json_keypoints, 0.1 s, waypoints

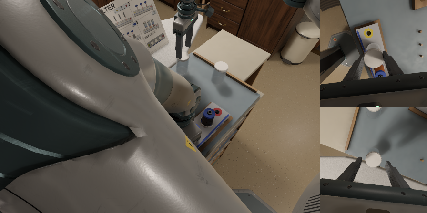R 738 -261 140, 0 0 -100, -24 97 0, 76. L 461 84 134, 0 0 -100, 99 -15 0, 58. Base. Camera 304 285 738, 41 -37 -83, -70 -71 -3
{"right": {"points": [738.3, -261.2, 260.5, 749.9, -307.8, 140.4, 726.5, -214.4, 140.5]}, "left": {"points": [461.2, 83.6, 254.1, 499.9, 77.8, 134.1, 422.3, 89.3, 134.1]}, "base": [0.0, 0.0, 0.000]}

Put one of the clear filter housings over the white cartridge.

{"right": {"points": [738.7, -260.7, 260.4, 749.7, -307.6, 140.4, 727.7, -213.9, 140.3]}, "left": {"points": [459.6, 82.9, 252.3, 485.5, 57.4, 132.3, 433.3, 108.7, 132.4]}, "base": [-0.2, 0.1, 0.001]}
